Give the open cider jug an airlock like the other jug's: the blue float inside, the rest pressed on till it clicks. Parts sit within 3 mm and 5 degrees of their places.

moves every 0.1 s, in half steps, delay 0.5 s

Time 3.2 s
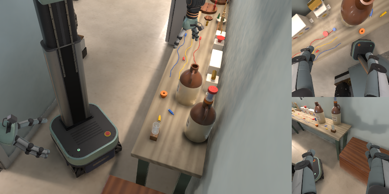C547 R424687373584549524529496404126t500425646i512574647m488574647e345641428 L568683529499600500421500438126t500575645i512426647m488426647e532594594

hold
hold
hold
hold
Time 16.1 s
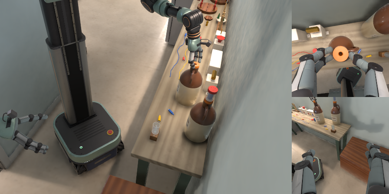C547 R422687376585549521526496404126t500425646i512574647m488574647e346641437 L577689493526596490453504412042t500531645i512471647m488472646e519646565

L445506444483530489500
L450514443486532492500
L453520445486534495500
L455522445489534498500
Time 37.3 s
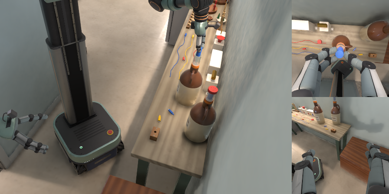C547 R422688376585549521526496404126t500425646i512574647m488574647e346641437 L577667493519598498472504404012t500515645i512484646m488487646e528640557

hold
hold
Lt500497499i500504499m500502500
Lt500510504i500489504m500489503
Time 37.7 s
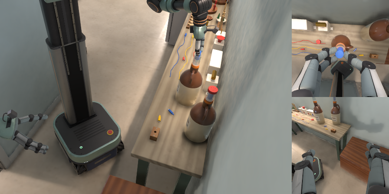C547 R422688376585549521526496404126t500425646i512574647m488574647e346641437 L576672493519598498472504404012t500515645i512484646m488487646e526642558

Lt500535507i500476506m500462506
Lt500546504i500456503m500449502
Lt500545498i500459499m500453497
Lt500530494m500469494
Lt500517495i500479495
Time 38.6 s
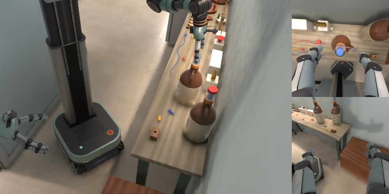C547 R422688376585549521526496404126t500425646i512574647m488574647e346641437 L577672493519598498472504404114t500567649i512439650m488433649e526642558

L467486521501498490500t500488499i500510499m500511499
L442500542499496483500t500490499i500510499m500510499
L430522561499494477500t500493500i500511500m500512500
L435544573499494472500t500494500i500512500m500512500
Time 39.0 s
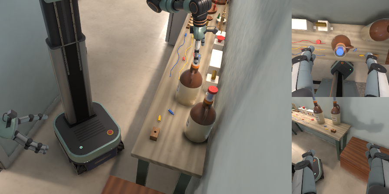C547 R422688376585549521526496404126t500425646i512574647m488574647e346641437 L577672493519598498472504404126t500574646i512427647m488427647e526642558

L449564578499492472500t500495500i500512500m500512500
L470576576499492475500t500494500i500512496m500512496
L491584571502492477500t500493500i500512491m500512491
L508588568504490481500t500492500i500513485m500513485
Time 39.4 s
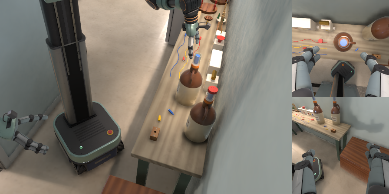C547 R422688376585549522526497404126t500425646i512574647m488574647e346641437 L567672500531595499475507403098t500559645i512443647m488443646e521642572

L522590564502490486500t500491497i500505493m500505493
L532590562501490490500t500491493i500504493m500504493
L541588559500490497500t500491490
L549588556499490501500t500492491
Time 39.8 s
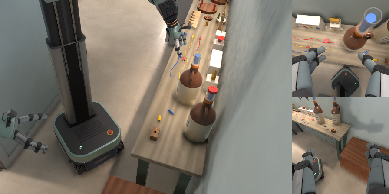C547 R422687376585549521526496404126t500425646i512574647m488574647e346641437 L560685514547588500481510402079t500553645i512457645m488457645e512640588

L556584549499490507500i500501498
L560582544496492513500t500497495
L564582540495492517500t500497496
L564580537496492519500t500499502i500502500m500502499
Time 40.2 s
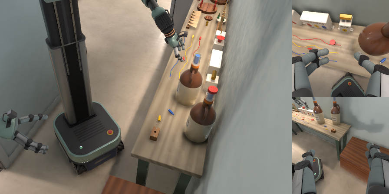C547 R422688376585549521526496404126t500425646i512574647m488574647e346641436 L567706529554584506490513401056t500540639i512467632m488467632e502640596

L559576533498494517500t500501501i500499500m500500499
L548564525496496513500t500499498
L533550517498496509500i500499500
L517534511499498504500
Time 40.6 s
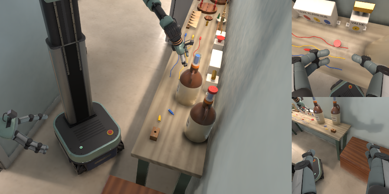C547 R422688376585549521526496404126t500425646i512574647m488574647e346641436 L578722537548587507495511401050t500535632i512468631m488468631e505641593

L506520505t500500499
L500508503500500500500
hold
hold
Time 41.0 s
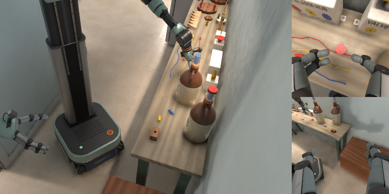C547 R423688376585549521526496404126t500425646i512574647m488574647e346641436 L589738543538592507498508400049t500534631i512468631m488468630e511644582

hold
hold
L503508503
L506522503
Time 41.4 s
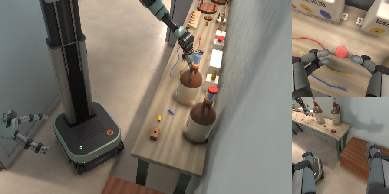C547 R422688376585549521526496404126t500425646i512574647m488574647e346641436 L591742544536593507499508400048t500533629i512468631m488468630e512646577

L508538500
L508548500
L504546498
L500538500
L499526501
L499516501500500500500
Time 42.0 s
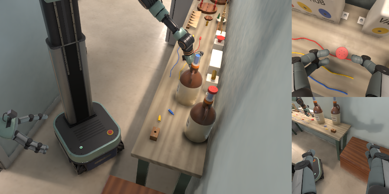C547 R422687376585549521526496404126t500425646i512574647m488574647e346641436 L592745544536593507499508400048t500533629i512468631m488468630e513647574

L499506501
hold
hold
hold
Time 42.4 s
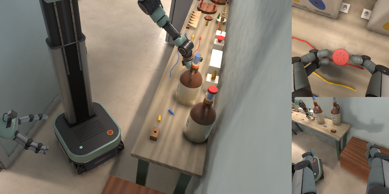C547 R423688376585549521526496404126t500425646i512574647m488574647e346641436 L593754543536593507499508400048t500533629i512468631m488468630e515649563

L499500501t500496500i500505500m500505500
hold
Li500505500
Lt500494500i500505500m500505500
Li500505500m500505500
Li500505500m500505500
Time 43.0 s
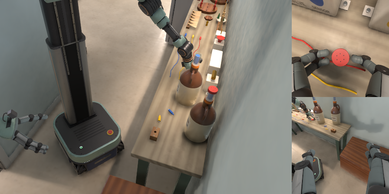C547 R422688376585549521526496404126t500425646i512574647m488574647e346641437 L593756544536593507499508400048t500533629i512468631m488468630e516649560

Lt500502500i500505500m500499500
Lt500500499i500501499m500501499
L499498501t500496498i500503499m500503499
L499484501500500497500t500493497i500504498m500505498
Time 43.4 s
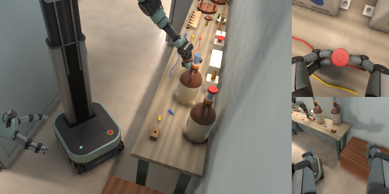C547 R422688376585549521526496404126t500425646i512574647m488574647e346641436 L593756544536593507499508400038t500528629i512473631m488472630e516649560

L499466501501500496500t500495498i500503498m500504499
L493444499501500493500t500494498i500505498m500505499
L488428495502500489500
L481414491502500486500i500506498m500506499
L474406484502502483500m500506498
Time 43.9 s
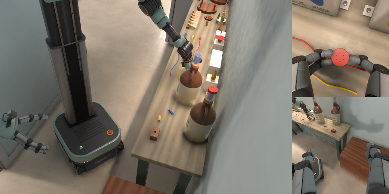C547 R422688376585549521526496404126t500425646i512574647m488574647e346641436 L593756544536593507499508400035t500527629i512476631m488474630e516649560

L465400476502502483500
L459400468502500483500
L457400461502500486500
L456404456501502490500
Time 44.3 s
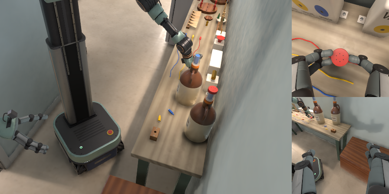C547 R422687376585549521526496404126t500425646i512574647m488574647e346641437 L592746543541591508499509400034t500526629i512476631m488475630e511648573

L456406451501502493500
L455408445501502499500
L458412442500502503500
L461414436499502507500
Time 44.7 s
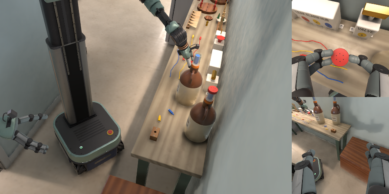C547 R422687376585549521526496404126t500425646i512574647m488574647e346641436 L584723537553584510500511401034t500526629i512476631m488475630e506643589

L466414431498500511500
L473414426498500514500
L483418424498500517500
L491422421496502519500
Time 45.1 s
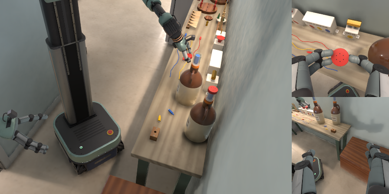C547 R422687376585549521526496404126t500425646i512574647m488574647e346641436 L576706528556582510499512401034t500526629i512476631m488475630e505642591

L503430423496502519500
L515448437498500514500
L521464454498500511500
L523482472499500507500
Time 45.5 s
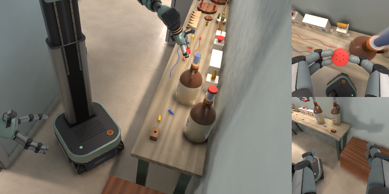C547 R422687376585549521526496404126t500425646i512574647m488574647e346641436 L569688514551586508498511401034t500526629i512476631m488475630e507647581

L518496489
hold
hold
hold
